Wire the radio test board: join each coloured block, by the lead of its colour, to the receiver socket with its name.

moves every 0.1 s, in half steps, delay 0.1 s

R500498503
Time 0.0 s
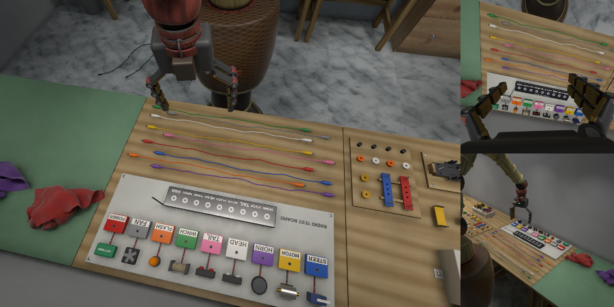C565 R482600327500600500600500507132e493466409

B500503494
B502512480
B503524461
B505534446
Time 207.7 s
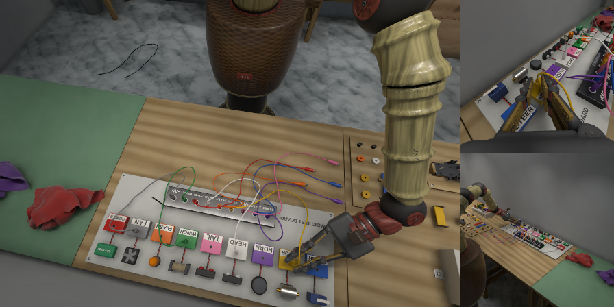C565 R542658246423550459452498588018e564552347

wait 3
R505488506498500499500
R515478510497500498500
R532462520498500496500
R547450527501500496506
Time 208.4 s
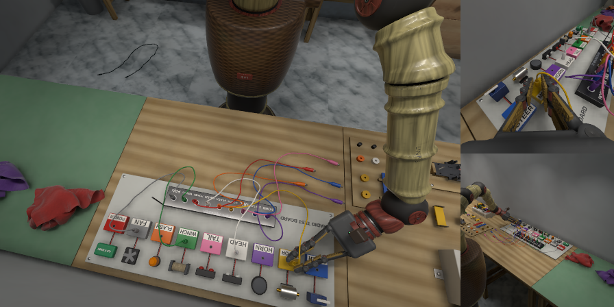C565 R543657247424550459452499588018e564550348

R560436536506500492500
R568424542507502486500
R570420551510512478500
R564428562512522472500
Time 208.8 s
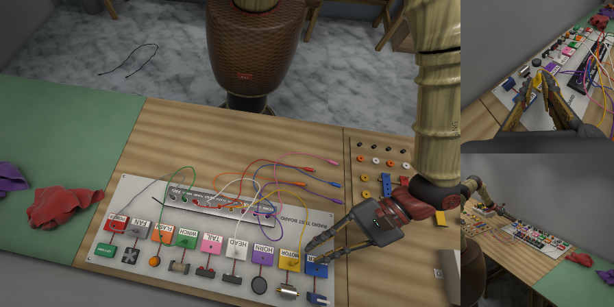C565 R555646253427555460452500588024e569537353

R557448573516538463500
R550466583516550455500
R547484593514556451500
R546500602509558448500
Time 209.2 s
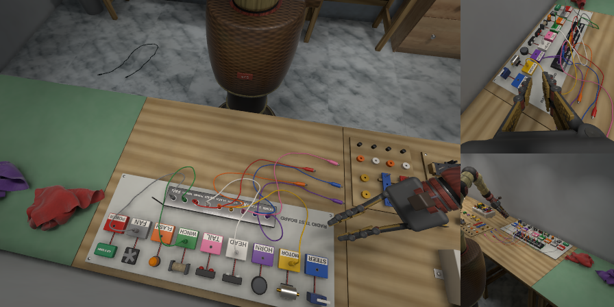C565 R567635267436574481472501596024e569523357

R547514608505554447500
R549524609502546448500
R552538611500538451500
R552546611496534453500
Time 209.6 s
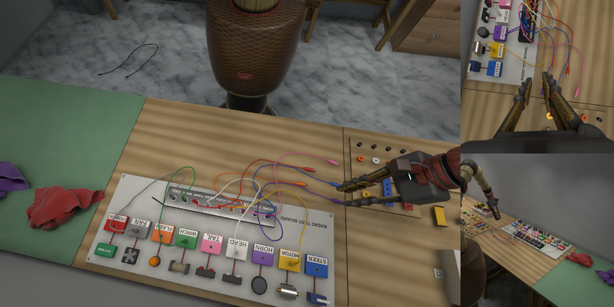C565 R577637287462592502507501600024e564510362

R550552607492530458500
R546552599492526463500
R539550585493522471500
R529546567496516481500
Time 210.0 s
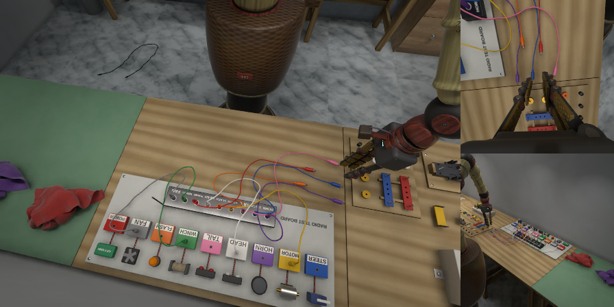C565 R587648308490599502528501596024e561500370

R520534545499510487500
R511522527500506493500
R503508514
hold
